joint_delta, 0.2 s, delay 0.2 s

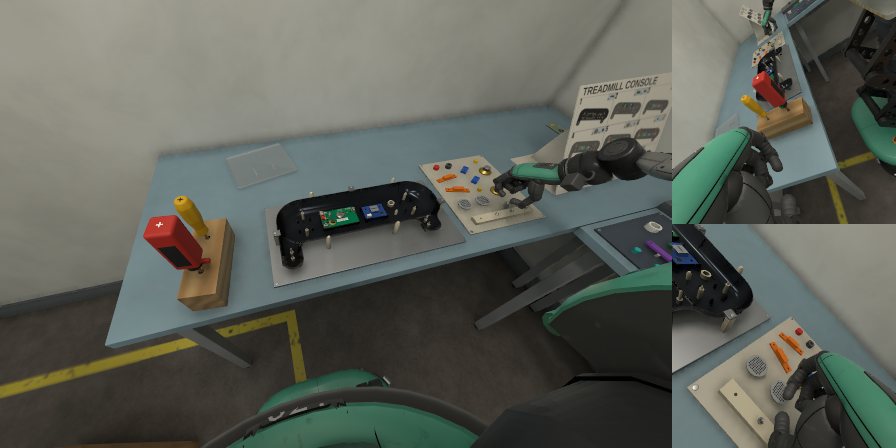R joints 43 95 -64 81 131 -36 -52, 425 -576 67, 1 0 -100, 96 27 1, 5, tips 17 32 106, 18 62 108, 6 43 74, -10 40 66, -22 39 60. L joints 43 108 -46 98 141 -78 -87, 341 460 223, -1 0 -100, -26 97 0, 16, tips 17 -25 107, 17 -68 108, 6 -43 74, -10 -41 66, -21 -39 59. Torso joints 275. Base. Head -15 47. Camera 116 -20 516, 59 -18 -79, -25 -97 2

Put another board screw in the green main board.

R487470481468526523458499t500500500i500500500m500500500r500500499l501500500 L500500500500500500500499t500500500i500500500m500500500r500500500l500500500 B500500500
